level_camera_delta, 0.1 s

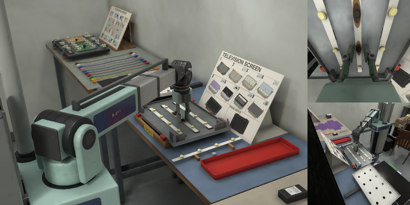R 78 779 1591, 0 100 0, 90 0 43, 28. Base. Camera 1632, -3 40 92, 100 6 0

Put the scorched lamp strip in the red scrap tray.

R500502500500500500472
